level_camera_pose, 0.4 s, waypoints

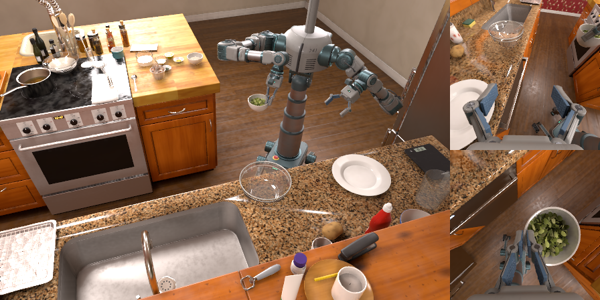R 213 1017 1436, -22 92 -32, -93 -10 36, 6. L 511 999 1345, -74 54 -40, -48 -1 88, 96. Base. Camera 2153, 0 68 73, 100 1 0
R553754609478592468407490536006 L628750586426554460452499588096 B500500500

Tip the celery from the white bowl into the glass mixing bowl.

R552754609478592468407490535000 L627750586426554460452500588096 B532472544
